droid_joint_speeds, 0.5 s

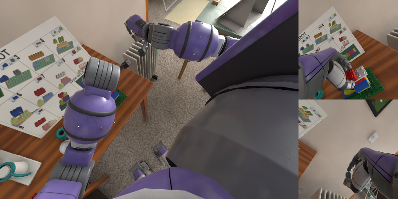R joints 36 59 -29 116 -3 -44 58, 561 -298 163, 56 -12 -82, 83 8 55, 0, tips 18 38 106, 19 56 108, 6 43 74, -10 40 66. L joints 49 -1 -54 112 -15 -112 60, 425 -46 116, 0 0 -100, -97 -25 0, 32, tips 14 -21 124, 24 -68 125, 8 -68 125, -10 -43 55. Torso joints 454. Base. Head -40 66. Camera 122 -38 536, 31 -26 -91, -64 -77 0

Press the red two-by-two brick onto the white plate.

[0.00, -0.01, 0.00, -0.01, 0.00, 0.00, 0.00, 1.00, 0.000, 0.000, 0.000, 0.000, 0.000, 0.000, 0.000, 0.000, 0.000, 0.000, 0.000, 0.000, 0.04, -0.03, 0.03, 0.04, -0.10, -0.03, -0.10, 0.56, 0.002, 0.003, 0.003, 0.000, -0.009, 0.002, -0.002, -0.009, 0.002, 0.000, 0.004, 0.017, 0.001, 0.000, 0.000, 0.000, 0.00, 0.00]
